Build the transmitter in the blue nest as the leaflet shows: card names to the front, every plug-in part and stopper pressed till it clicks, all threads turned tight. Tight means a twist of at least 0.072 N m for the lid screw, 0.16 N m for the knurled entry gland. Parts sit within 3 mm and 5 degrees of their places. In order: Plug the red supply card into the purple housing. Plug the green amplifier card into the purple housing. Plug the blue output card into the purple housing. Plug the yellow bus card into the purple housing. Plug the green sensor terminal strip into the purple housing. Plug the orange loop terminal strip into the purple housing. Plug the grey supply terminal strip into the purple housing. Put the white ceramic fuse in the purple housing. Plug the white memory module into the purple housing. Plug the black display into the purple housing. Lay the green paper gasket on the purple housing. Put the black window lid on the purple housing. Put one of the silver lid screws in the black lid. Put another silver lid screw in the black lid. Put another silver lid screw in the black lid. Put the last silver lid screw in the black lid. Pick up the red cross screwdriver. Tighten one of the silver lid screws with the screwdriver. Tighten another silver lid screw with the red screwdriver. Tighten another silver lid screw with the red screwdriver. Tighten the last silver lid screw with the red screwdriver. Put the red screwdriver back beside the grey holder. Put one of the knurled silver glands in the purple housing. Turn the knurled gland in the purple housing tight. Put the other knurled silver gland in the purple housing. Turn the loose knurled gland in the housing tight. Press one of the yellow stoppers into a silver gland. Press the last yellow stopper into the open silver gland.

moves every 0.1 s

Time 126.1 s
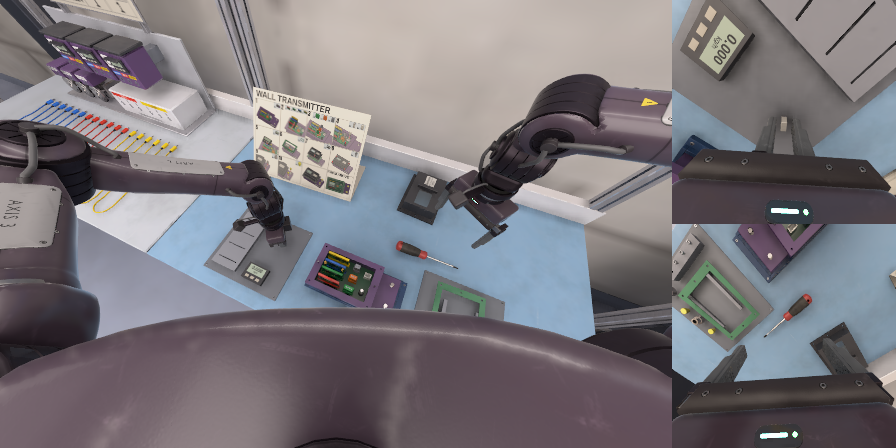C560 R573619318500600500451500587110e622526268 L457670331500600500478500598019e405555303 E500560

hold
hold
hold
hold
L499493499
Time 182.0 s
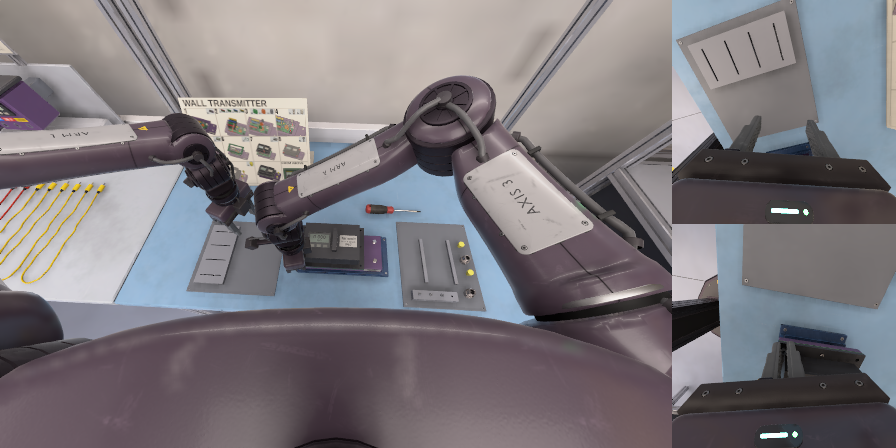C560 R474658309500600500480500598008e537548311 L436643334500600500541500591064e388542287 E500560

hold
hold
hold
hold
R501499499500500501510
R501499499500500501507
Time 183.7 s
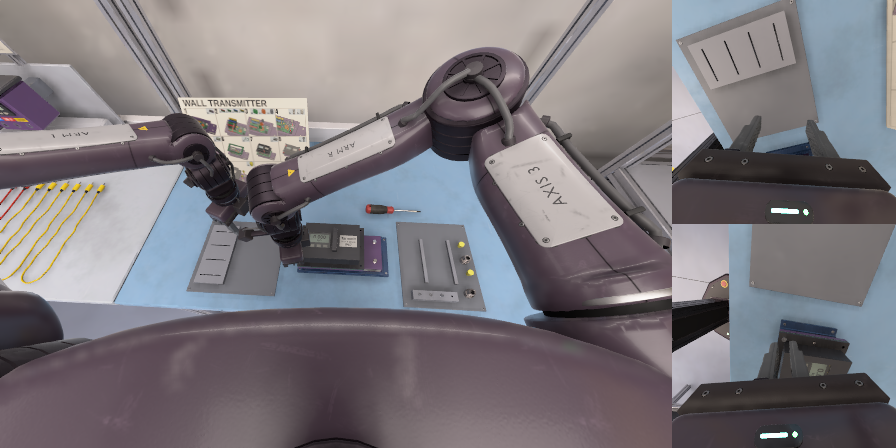C560 R475644309499600500480499598015e541539311 L436643334501600500541500591064e388542287 E500560

R508454497500502500500
R526471494500504500500
R543490491500506499500
R551502489499507499500
R552508489499507500500
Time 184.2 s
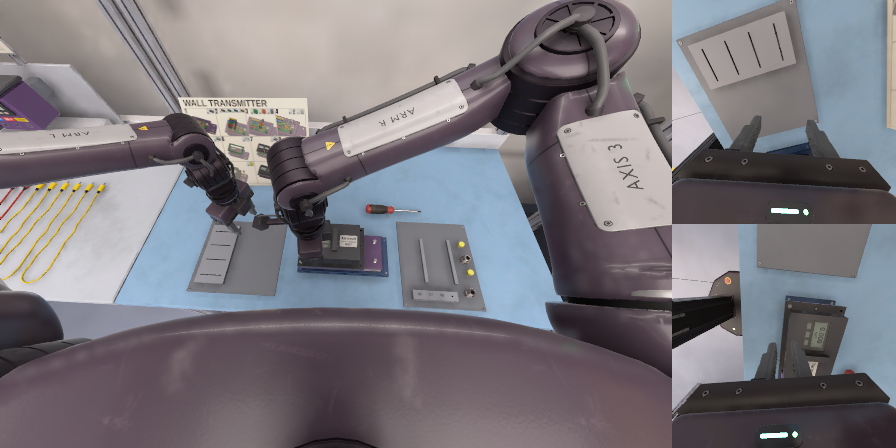C560 R487631306499600501487499599020e558532312 L436643334501600500541500591064e388542287 E500560

R550510489500507500500
R549511488500507500500
R549511488500506500500
R550510489500506499500
R550510489500507499500
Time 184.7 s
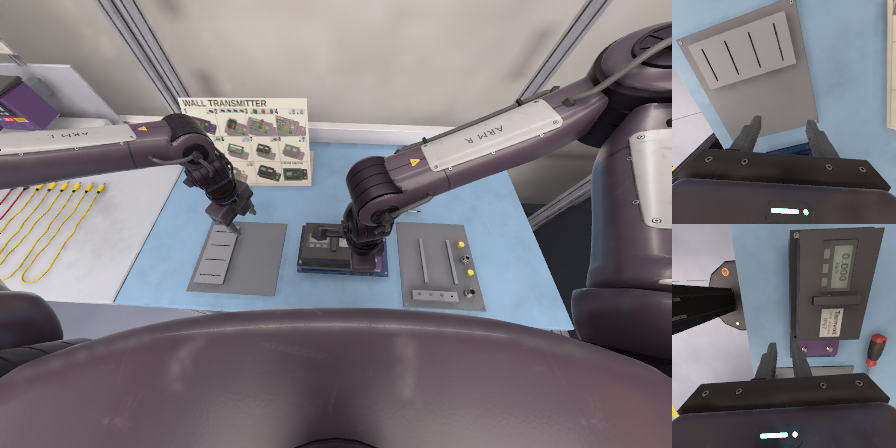C560 R517638300499600500501500600020e582535308 L435643334501600500541500591064e387542287 E500560

R550511489500507500500
R550511489500507500500
R549510489500507499500e549513470
R549510489500506499500e551515462
R550511488500506500500e550520452
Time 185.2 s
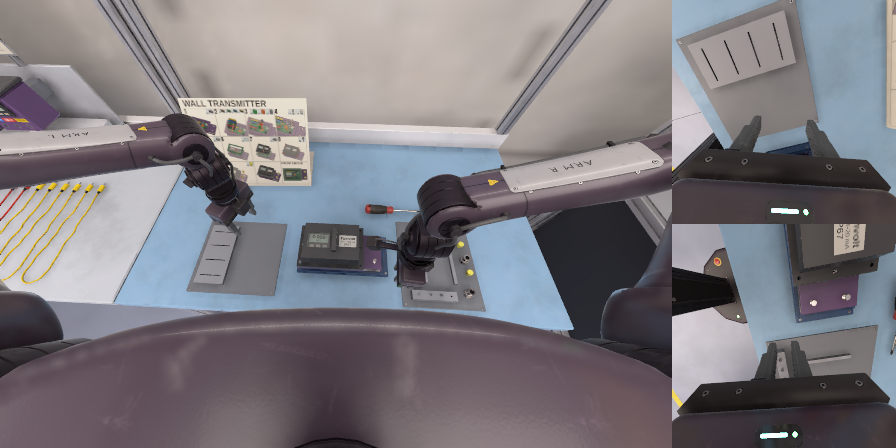C560 R544644294499600500514500599020e609541293 L435644334501600500541500591064e387542287 E500560

R550511488500507500500e547521444
R549511489500507499500e540520438 Le502500502
R548513489500507499500e532519436
R546516490500507499500e523515439
R536521492500506499500e512510458
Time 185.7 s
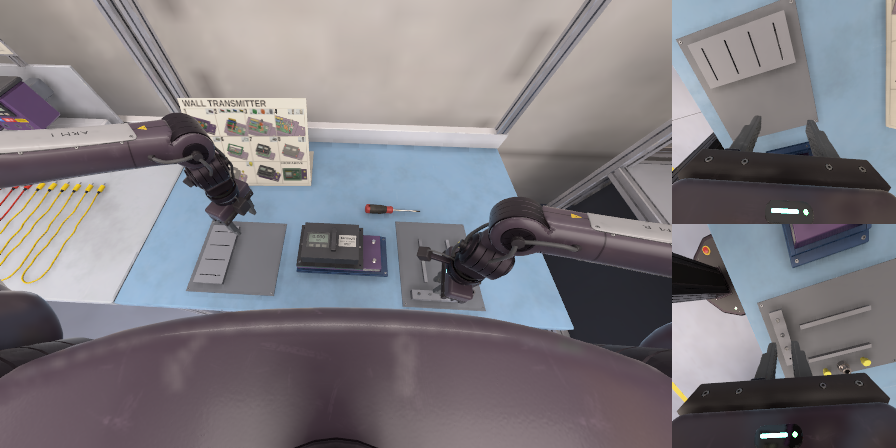C560 R570651289500600500527500596020e630551258 L435643334500600500541500591064e387542287 E500560

R524525494500505500500
R511522498500503500500
R503516500
R499509499
hold
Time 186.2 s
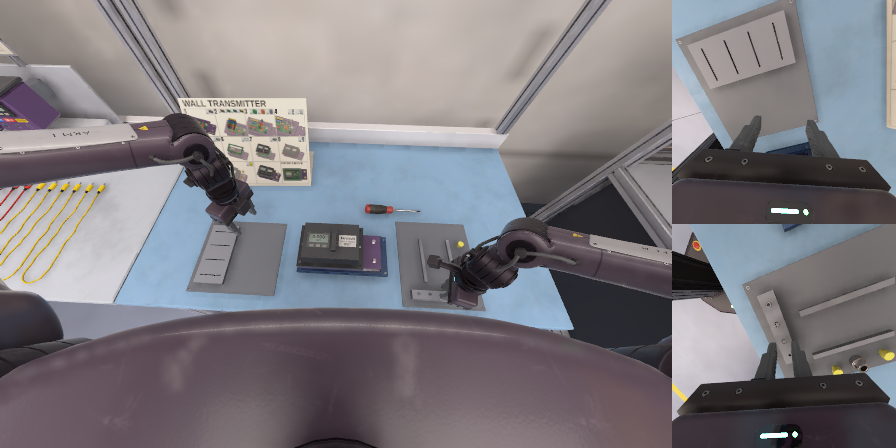C560 R576661288500600500531500595020e631553254 L435644334500600500541500591064e387542287 E500560

hold
hold
hold
hold
R499499501
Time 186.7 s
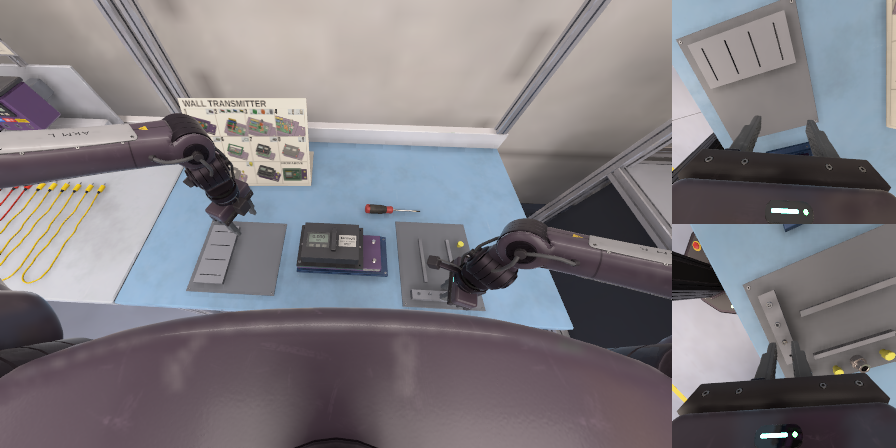C560 R576661288500600500531500595020e631553254 L435643334500600500541500591064e387542288 E500560

R498499501
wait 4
R500500499
hold
hold
hold
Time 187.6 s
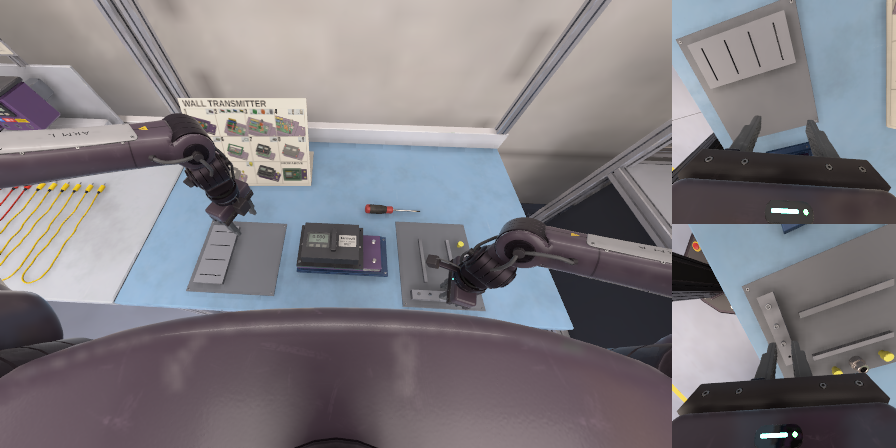C560 R576661288500600500531500595020e631554255 L435643334500600500541500591064e387542287 E500560

R500508498
R500515498
R500516499
R500512499
R500507498
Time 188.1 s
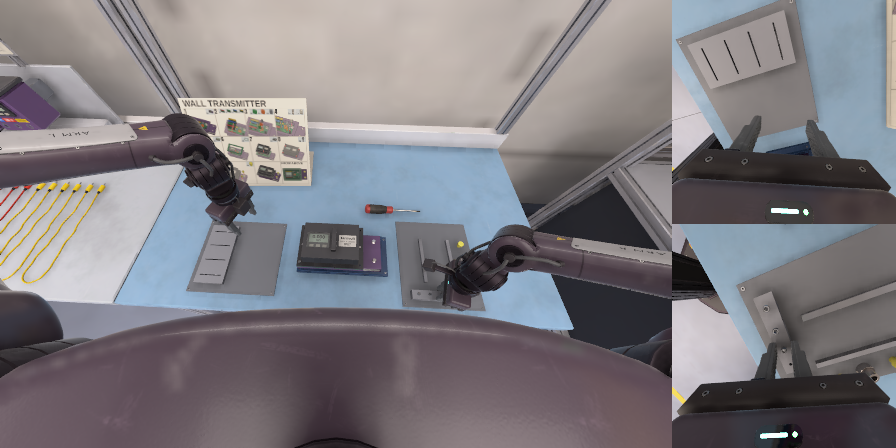C560 R576667288500600500531500595020e630555258 L435643334500600500541500591064e387542287 E500560

hold
hold
R499499499500500500480
R499499500
hold
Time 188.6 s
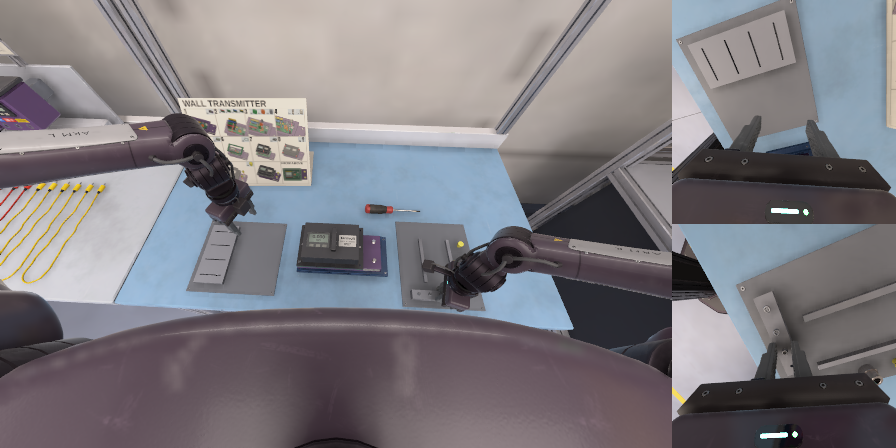C560 R576669288500600500531500595020e630555258 L435643334500600500541500591064e387542287 E500560

hold
hold
hold
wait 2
R500494499
R500487499
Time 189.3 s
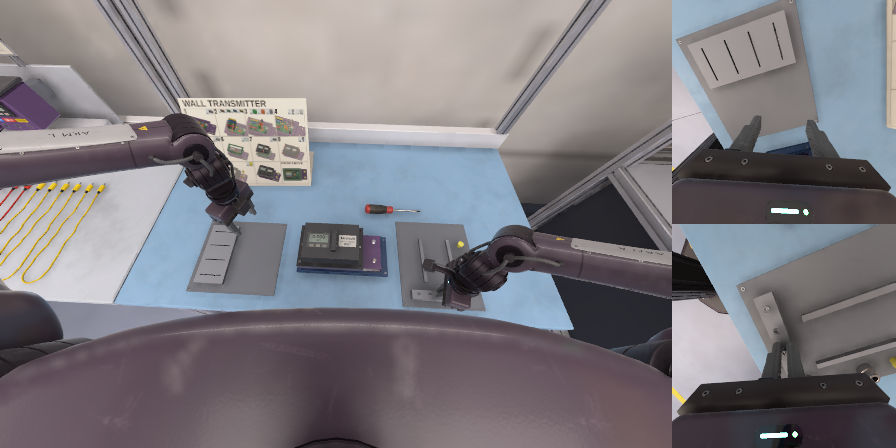C560 R576667288500600500531500595008e630555258 L435643334500600500541500591064e387542287 E500560

R500480499
R499475499
R496467501
R491462504
R477467510
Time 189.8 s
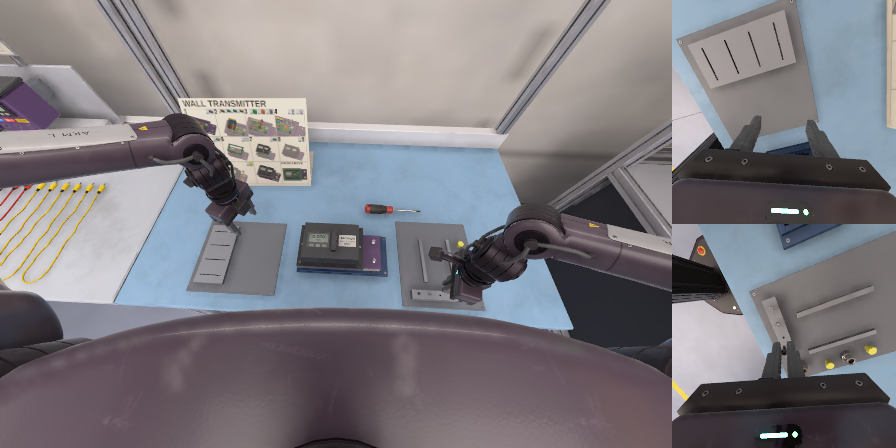C560 R574652289500600500531500595008e631552253 L435643334500600500541500591064e387542288 E500560

R463475518
R456483522
R454487523
R453488522e464491559
R454489520e460485553
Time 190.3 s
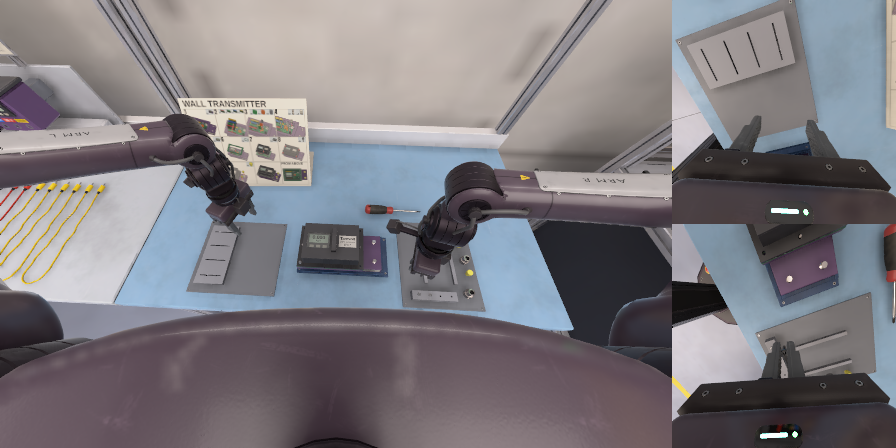C560 R549642302500600500531500595008e618550283 L435644334500600500541500591064e387542287 E500560

R454489520e456480547
R455489521e454481540
R454489522e457488533
R454489521e456486527
R455489521e452485523
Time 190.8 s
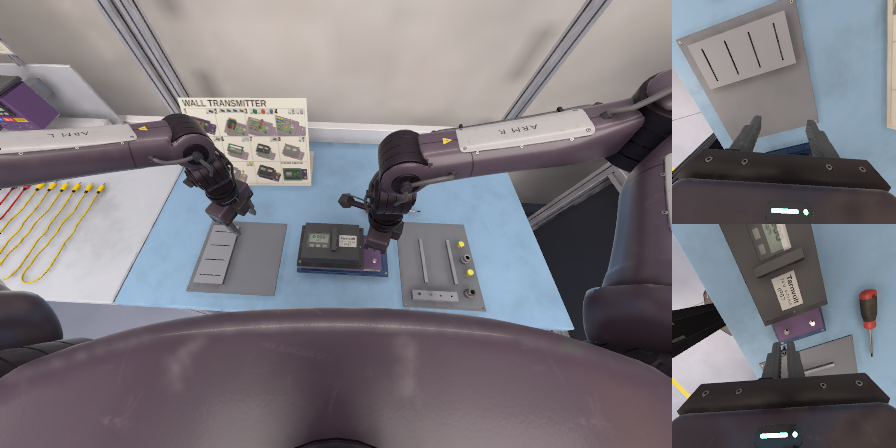C560 R526637313500600500531500595008e594540304 L435643334500600500541500591064e387542287 E500560

R455489522e454489519
R456489521e455487514
R456489521e453485510
R455489522e454489507
R455489522e454496505
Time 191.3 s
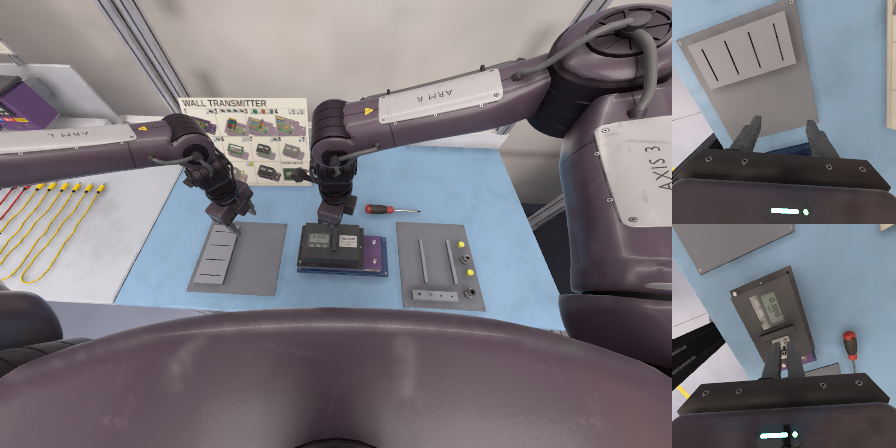C560 R499630327501600500531500595008e568532312 L435643333500600500541500591064e388541287 E500560

R456490521
R456492521
R457498521
R460506519
R475525512
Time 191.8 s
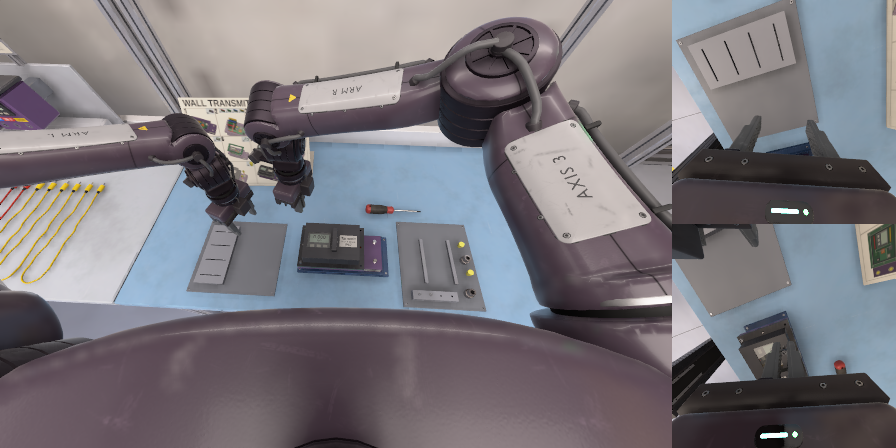C560 R475631338501600499531500595008e542535311 L436643333500600500541500591064e388541287 E500560

R492541504
R501544500
R504539499
R503529499
R501519498
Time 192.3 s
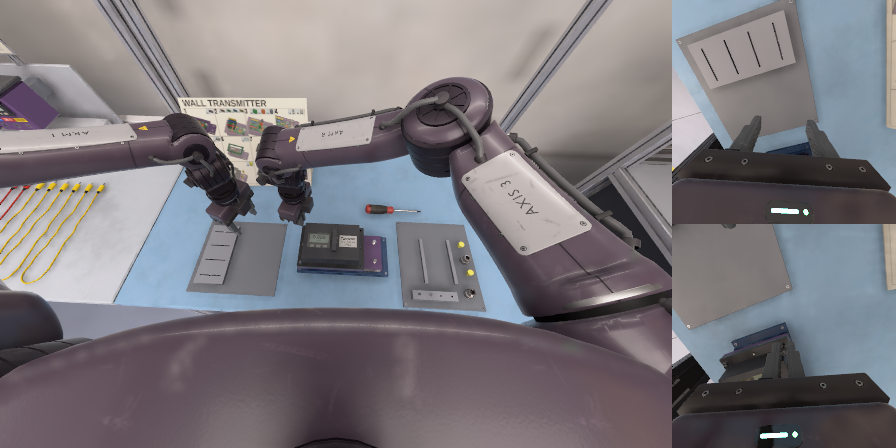C561 R474651339500600500531500595008e536548311 L436643333500600500541500591064e388541287 E500560

R500509499
hold
hold
hold
R502499498
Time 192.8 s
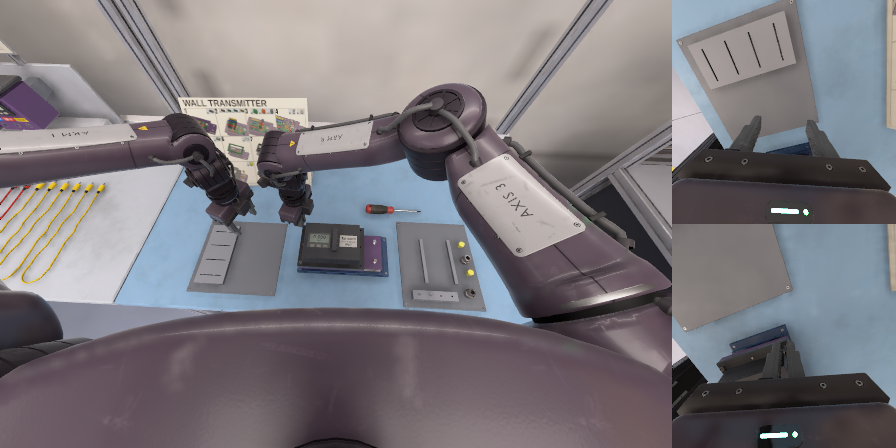C560 R475653339500600500531500595008e535549311 L436643333500600500541500591064e388541287 E500560

hold
hold
hold
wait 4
R503499498
hold
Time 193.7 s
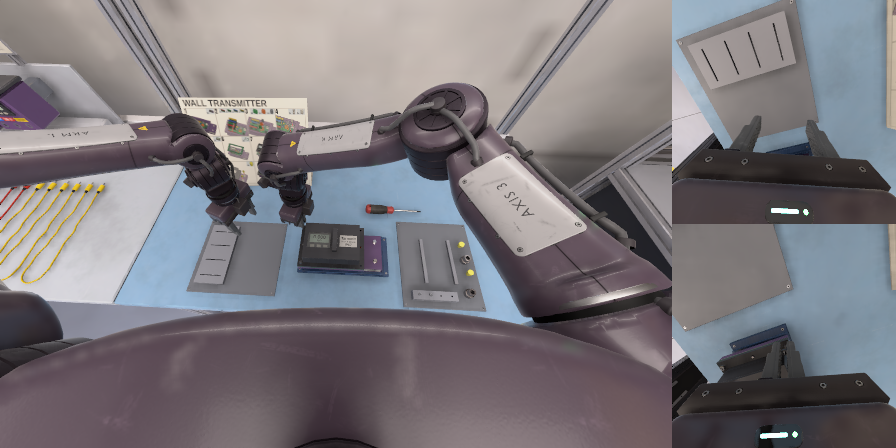C560 R475653339500600500531500595008e536549311 L436643333500600500541500591064e388541287 E500560

R502499498
hold
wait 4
R503500498
R504502498501500501500
R504504498
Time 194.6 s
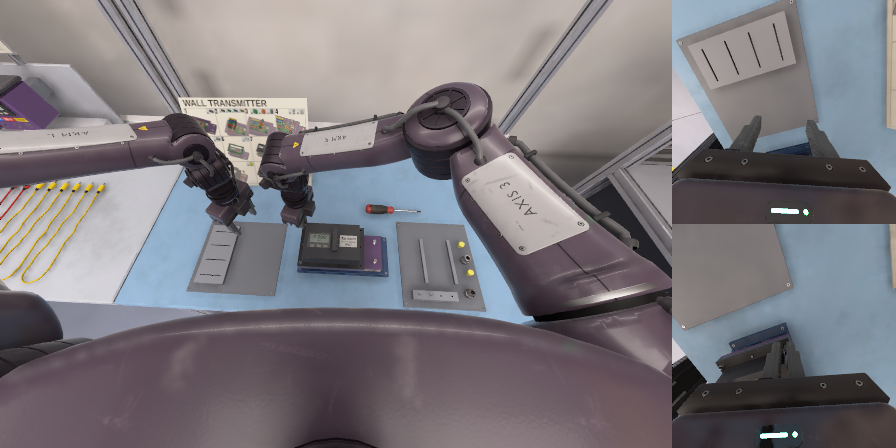C560 R476653338500600501531500595008e537549311 L436643333501600500541500591064e388541287 E500560

R503504499
R502505498
R501505498
hold
hold
R501499499
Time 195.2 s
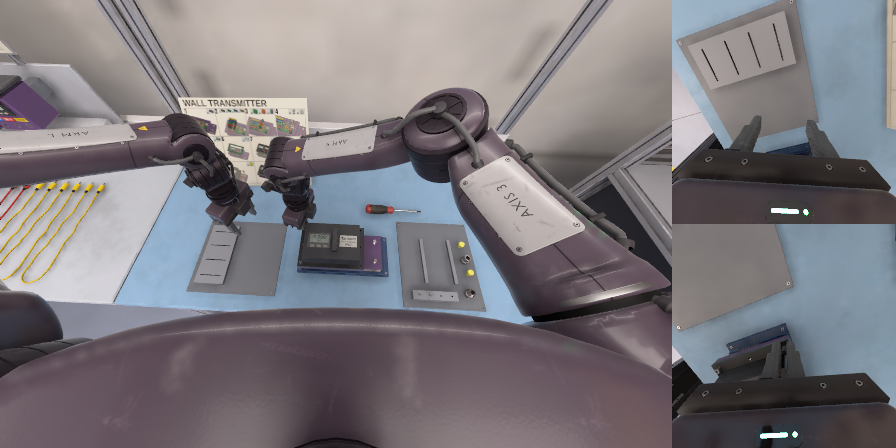C560 R476656338500600501531500595008e537551311 L436643333501600500541500591064e388541287 E500560

hold
hold
R501501499
R501503499
R501503499
hold
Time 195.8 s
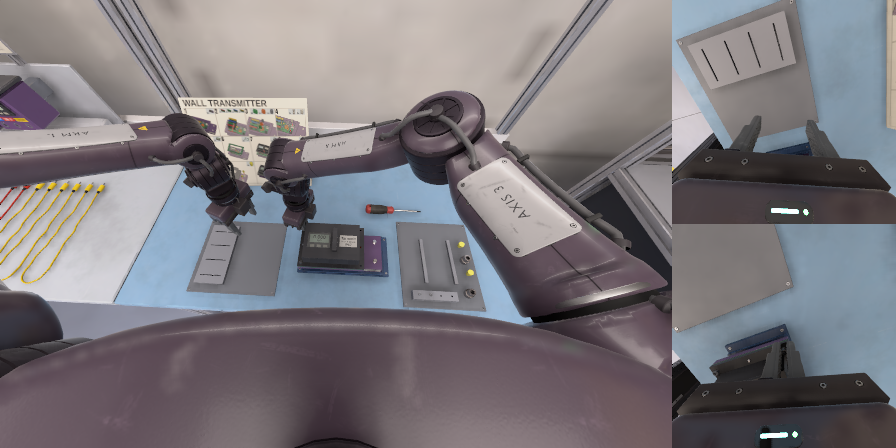C560 R476657338500600501531500595008e537552311 L436643333500600500541500591064e388541287 E500560

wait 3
R501501498
R501502498
hold
R501500499
hold
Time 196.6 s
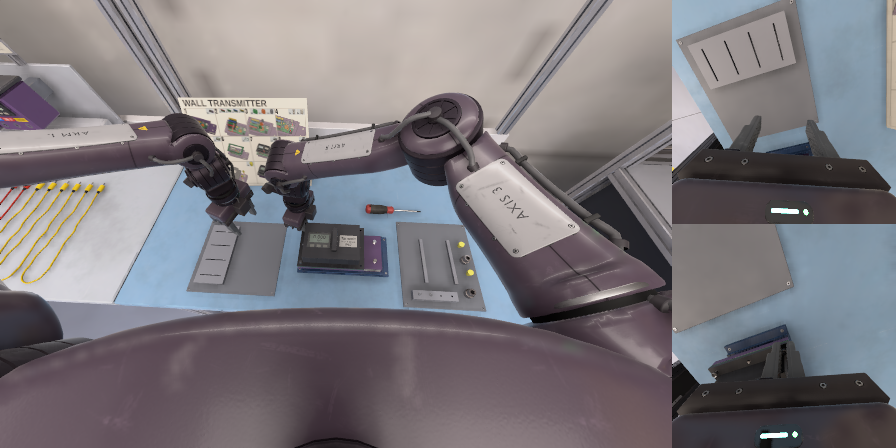C560 R476658338500600501531500595008e536552311 L436643333500600500541500591064e388541287 E500560

hold
hold
R501499499500500500510
R501499499500500500507
hold
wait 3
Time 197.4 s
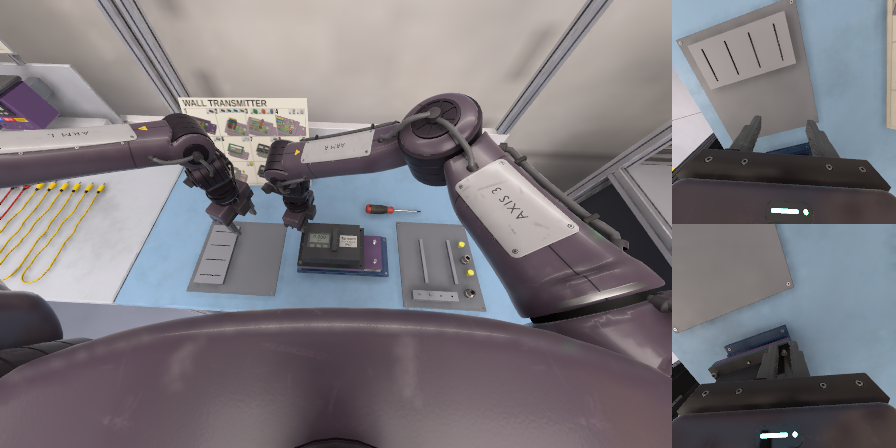C560 R476658338500600500531500595015e536552311 L436643333500600500541500591064e388541287 E500560

hold
hold
R501489498
R501477498
R502465499
R502458499
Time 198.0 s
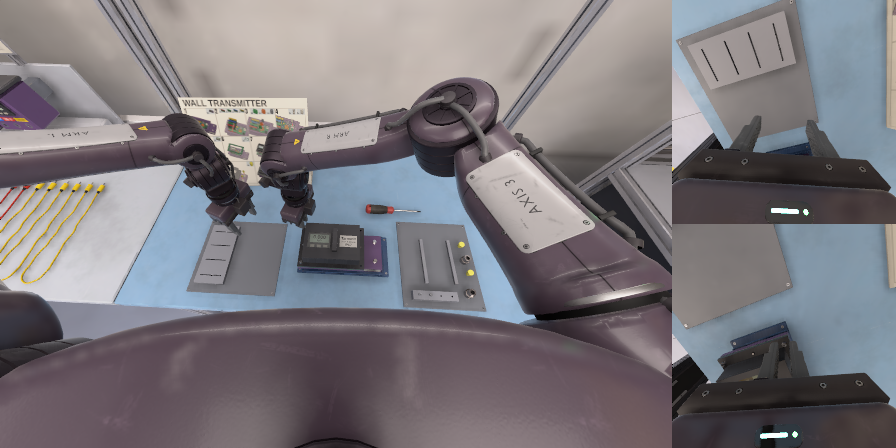C560 R476649338500600501531500595015e539547311 L436643333501600500541500591064e388541287 E500560

R501454498
R503454497500502500505
R514465492500508500500
R527479485499514500500e527484502
R538494480499518500500
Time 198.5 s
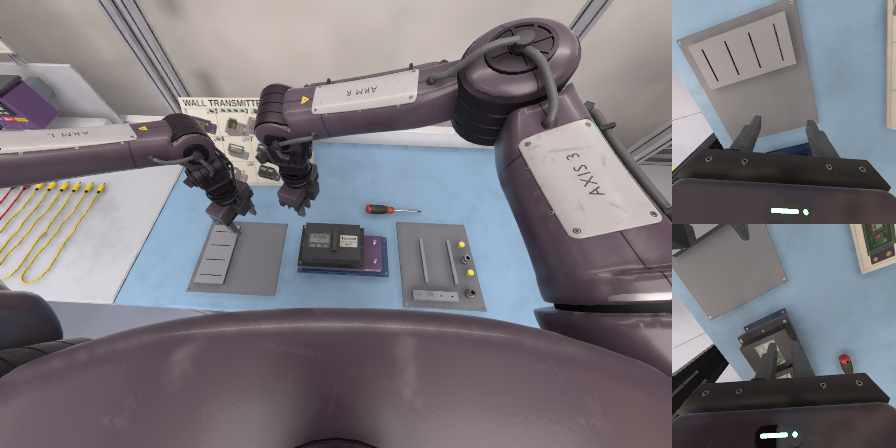C560 R482629335500600501542500591020e549534312 L436644333501600500541500591064e388541287 E500560

R544503477500519500500
R546508476500520500500
R545510475499520500500
R544510475499520500500
R544510476500520499500
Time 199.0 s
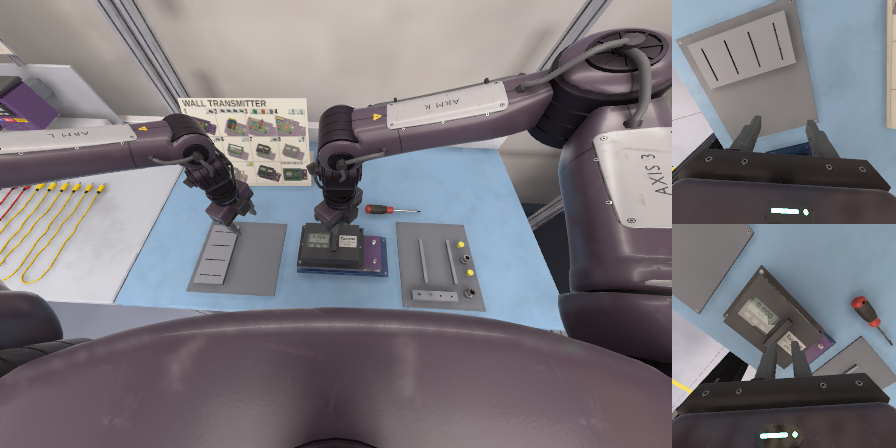C560 R505633323499600501573500569020e573537311 L435644333500600500541500591064e387542287 E500560

R545510476500520499500
R545510475500519500500e540507486
R545511475500519500500e540504483
R545511476499520500500
R545510476499520500500
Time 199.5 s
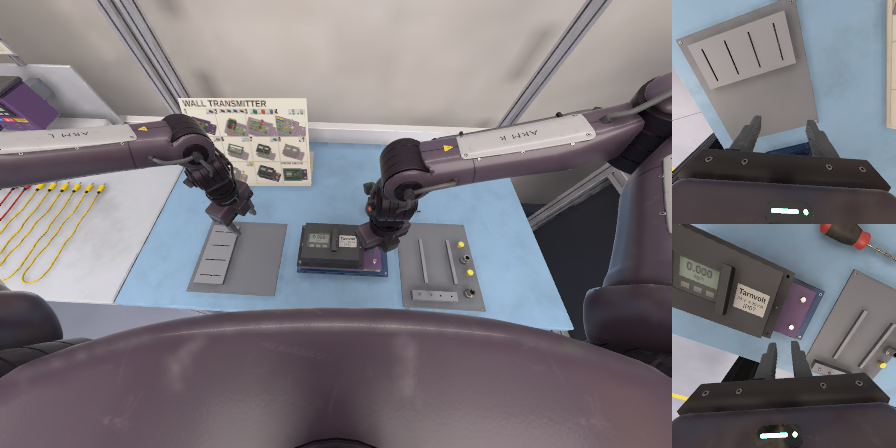C560 R527639311500600501591500540020e597541303 L435644334501600500541500591064e387542287 E500560

R545510476500520500500
R545510476500520500500
R544510476500519500500
R544511475500520499500
R544512476500520499500
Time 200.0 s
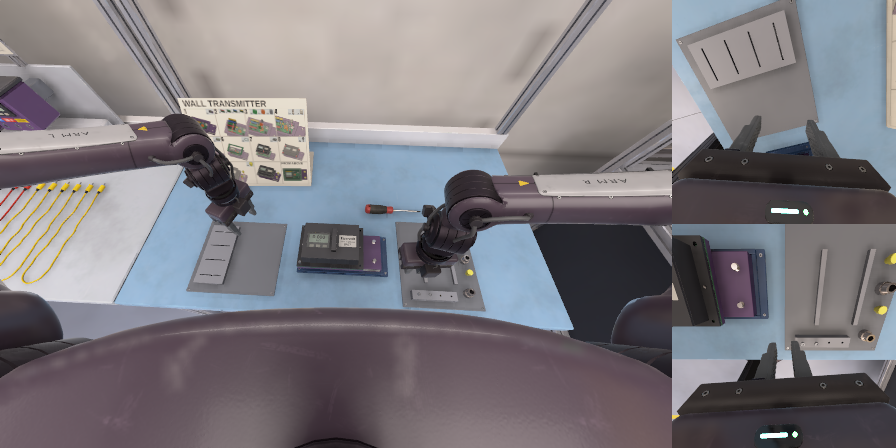C560 R553645297500600501600500499020e619547282 L435644334500600500541500591064e387542287 E500560

R542516477500519500500
R538520479499518500500
R526524486500515500500
R513526493500510499500e504513489
R504523498
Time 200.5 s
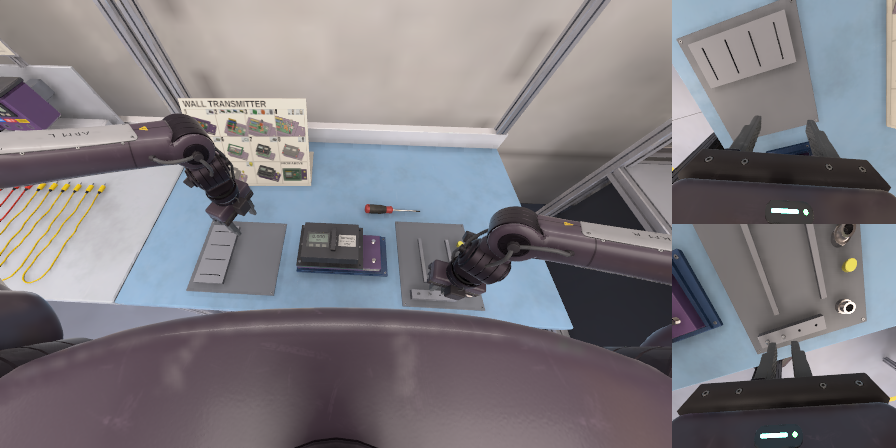C560 R570657289500600500595500469020e629553261 L435643334500600500541500591064e387542288 E500560

R499517499500501500500
R499508500
hold
hold
hold
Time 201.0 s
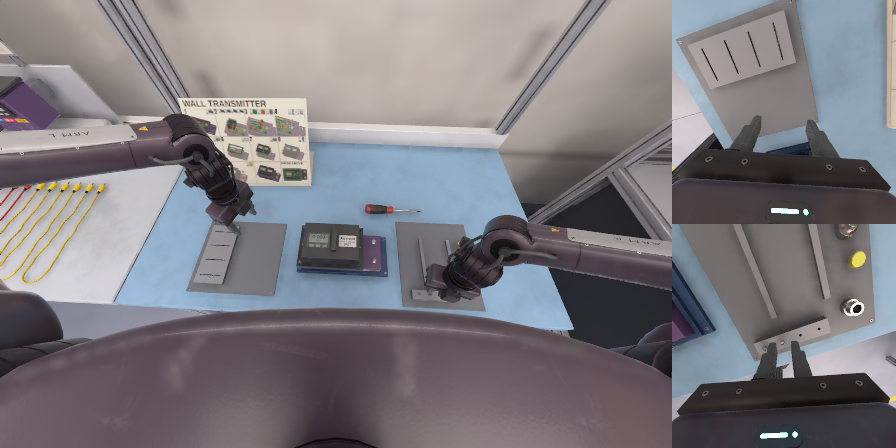C560 R570662289500600500595500468020e629555261 L435644334500600500541500591064e387542287 E500560

hold
hold
R499500500
R498500500
hold
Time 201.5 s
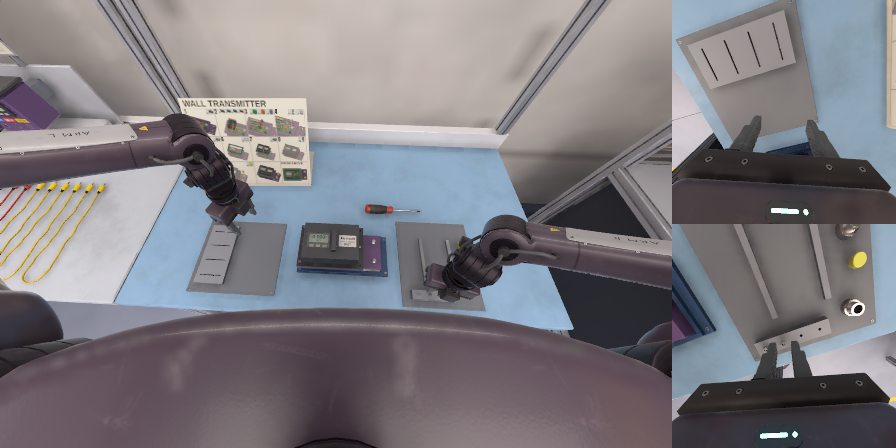C560 R570662289500600500595500469020e629555262 L435644334500600500541500591064e387542287 E500560

hold
hold
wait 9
R500507499
R500515499
R500516499
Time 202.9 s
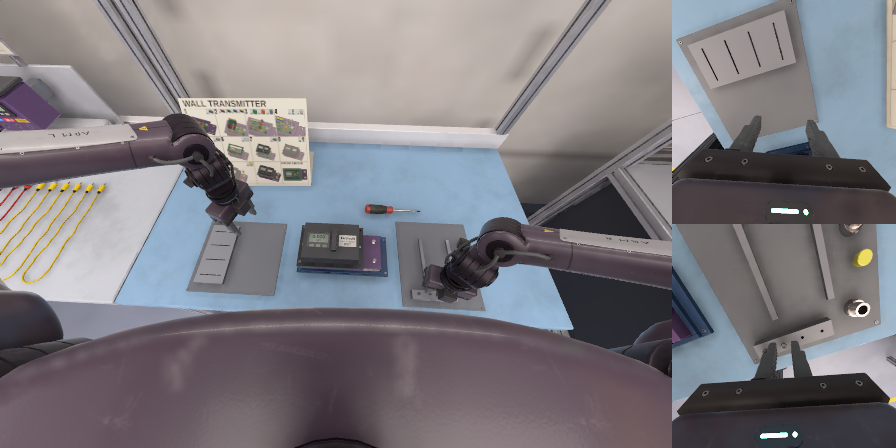C560 R570664289500600500595500468020e628556264 L435644334500600500541500591064e387542287 E500560

R500512500
R499506499
hold
hold
R500500499500500500480
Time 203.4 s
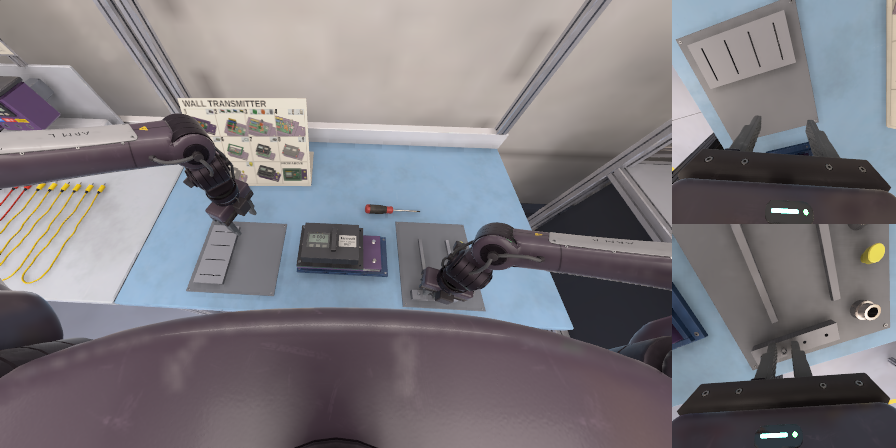C560 R569668289500600500595500469020e627557265 L435644334500600500541500591064e387542287 E500560

hold
hold
hold
R500499499
hold
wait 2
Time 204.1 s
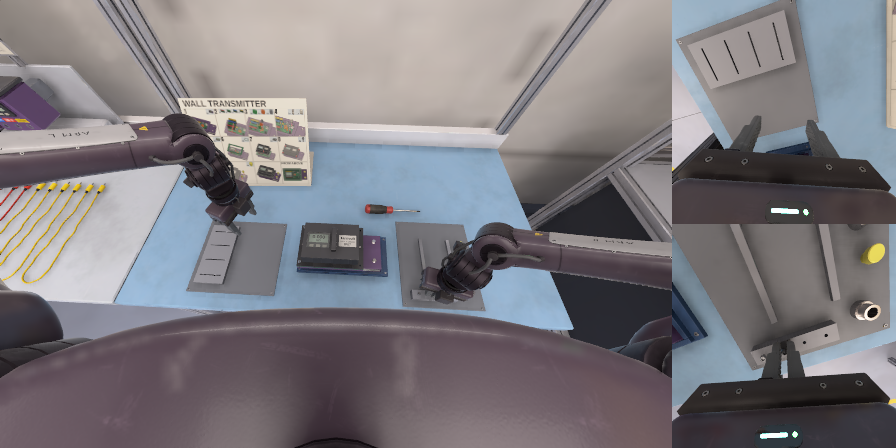C560 R570669289500600500595500469008e627557265 L435644334500600500541500591064e387542287 E500560

R500494499
R500488499
R500484499500502500500
R498482499500505500500
R493480502500512500500
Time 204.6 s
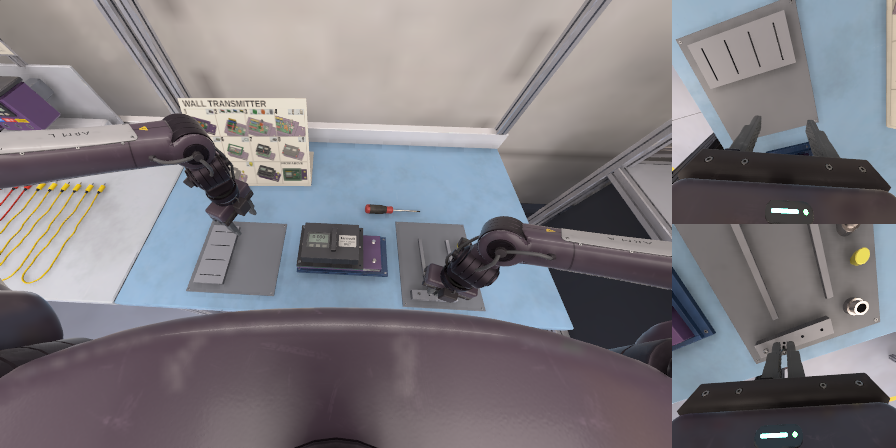C560 R569662289500600500594500465008e628556262 L435644334500600500541500591064e387542287 E500560

R485478505500519500500
R475476508500526500500
R466476511500531499500e482496544
R460477512500534499500e474495552
R458478514500536500500e468493550
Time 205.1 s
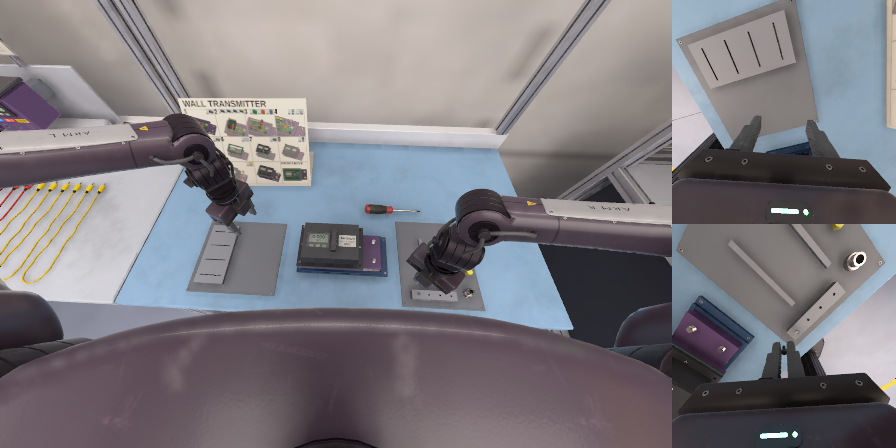C560 R557651294500600501570500429008e621554279 L435644334500600500541500591064e387542288 E500560

R457478513500537501500e464486548 Le500500501
R457478513500537500500e458477545 Le500500501
R457480513500537500500e456474540
R457482513500536501500e456475532
R462487512500532501500e459479524
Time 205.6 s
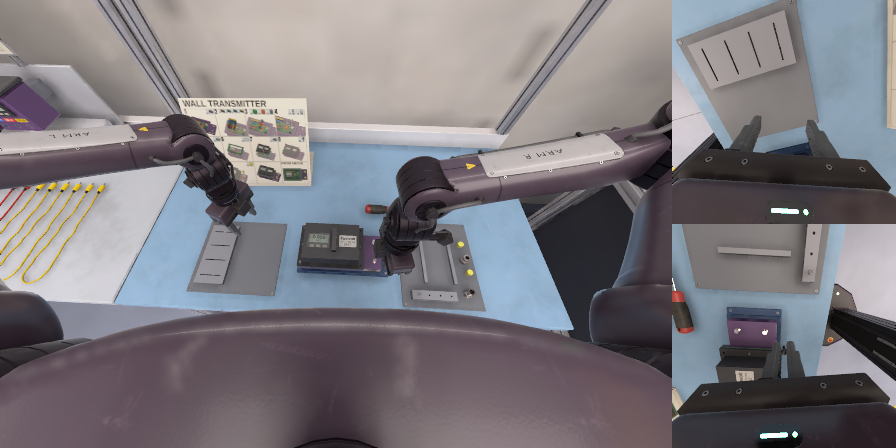C560 R531639302501600501502500400008e599542301 L435644334500600500541500591064e387542287 E500560

R468494511500527501500e467488517
R480506507500520500500
R491516503500513500500
R498526500500507501500
R501531499
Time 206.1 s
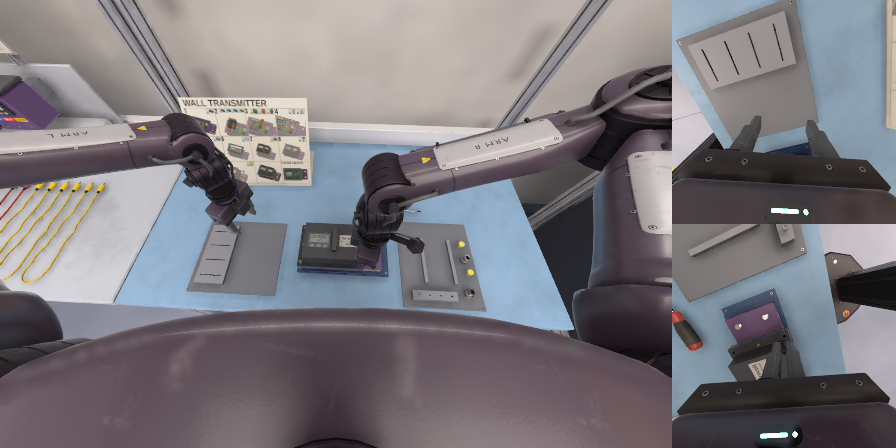C560 R521642306501600500470500405008e588543308 L436643334501600500541500591064e388542287 E500560

R502527498
R501518498
R500508499
R500502499
hold
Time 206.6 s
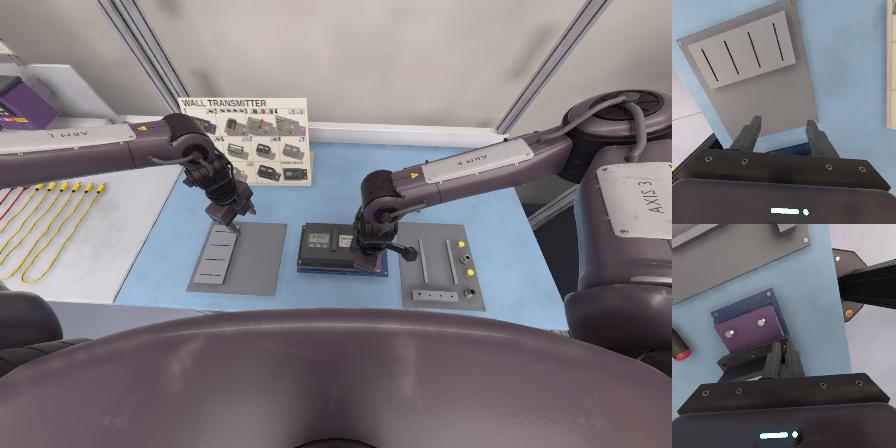C560 R521652306500600500469500405008e586549308 L435643334500600500541500591064e387542287 E500560

hold
hold
hold
R502499499
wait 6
R500502499
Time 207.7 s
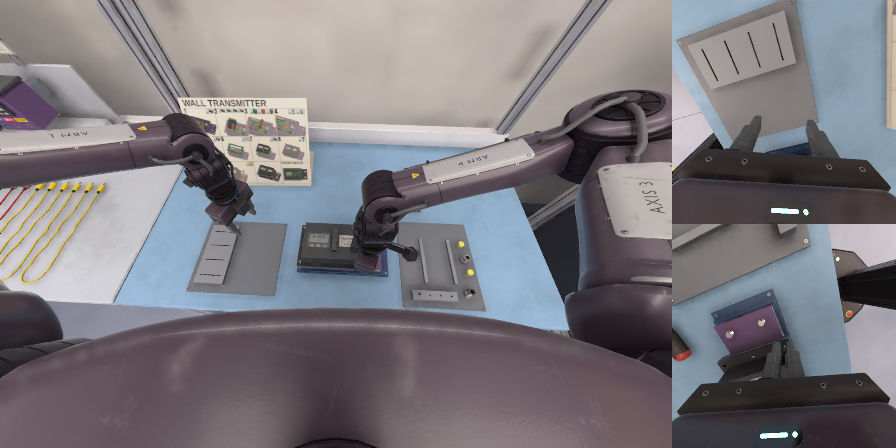C560 R521652306500600500469500405008e587549308 L435643334500600500541500591064e387542287 E500560

R499503499499500500500
R499504499
R500505499
R501505499
R501505499
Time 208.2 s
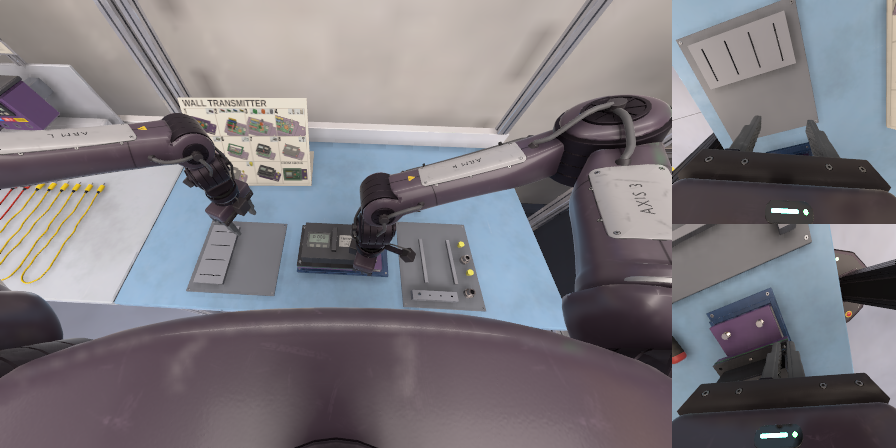C560 R521655306500600499469499405008e586551309 L435643334500600500541500591064e387542287 E500560

hold
hold
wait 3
R500500498
R500498498
hold
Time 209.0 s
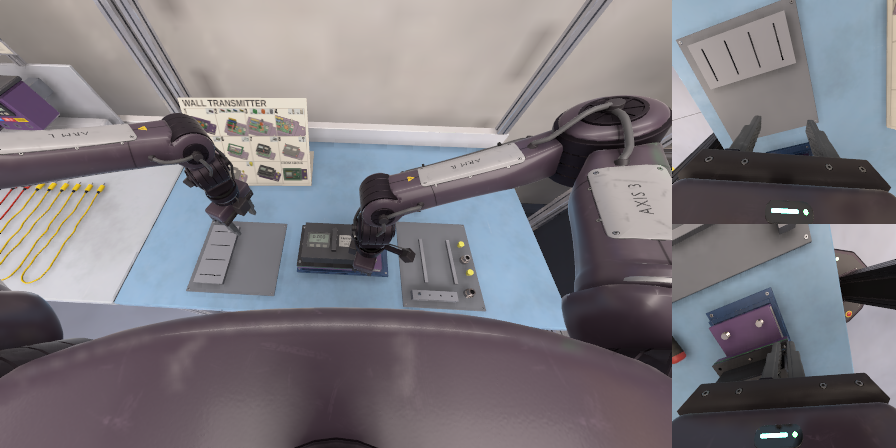C560 R521655306500600499469499405008e585551309 L435643334500600500541500591064e387542287 E500560

hold
R501501499
R501503499
hold
hold
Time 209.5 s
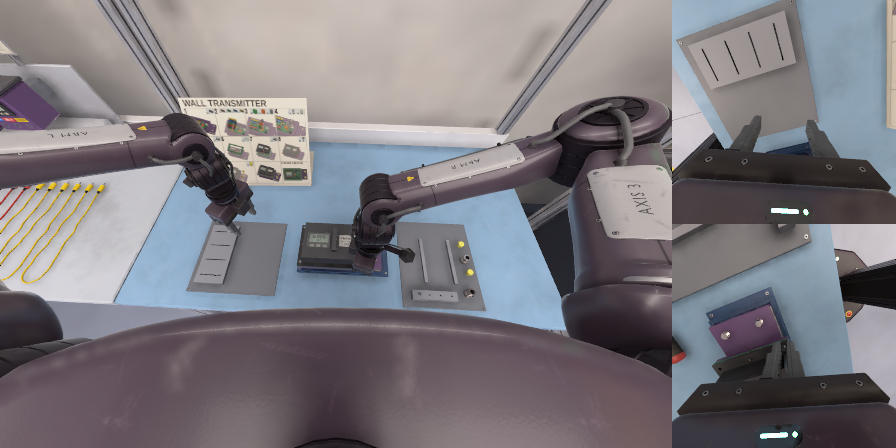C560 R521655306500600499469499405008e585551309 L435643334500600500541500591064e387542287 E500560

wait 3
R501500499
R501498499
hold
hold
R501501498
R501503498
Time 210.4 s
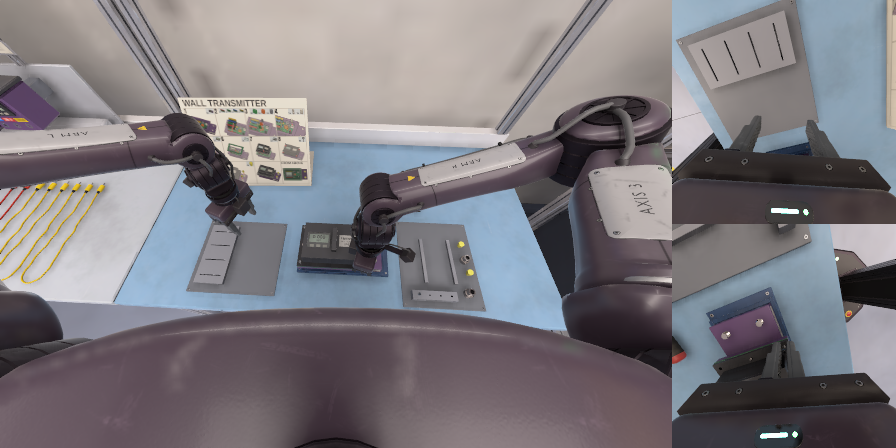C560 R521655306500600499469499405008e586551309 L435643334500600500541500591064e387542287 E500560

hold
R501502499
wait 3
R501500499
R502498499
hold
